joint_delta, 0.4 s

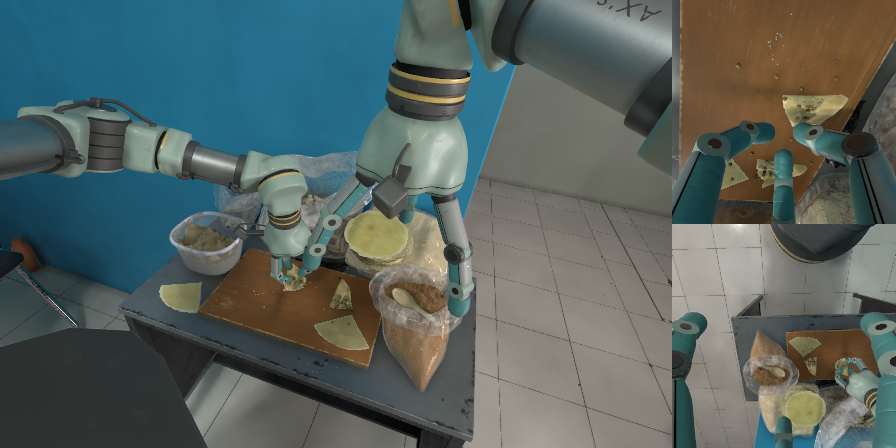R joints 99 5 -78 90 -126 128 131, 449 52 383, 0 0 -100, 0 100 0, 142, tips 0 -82 147, 71 41 147, -71 41 147. L joints 66 52 -84 91 -139 86 97, 531 351 84, 14 5 -99, 16 98 8, 21, tips 0 19 147, 16 -9 147, -16 -9 146. Torso joints 266. Camera 212 -116 616, 55 60 -58, 77 -64 7

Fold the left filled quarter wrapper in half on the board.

L585546497584566639449499t500500500i500500500m501500500
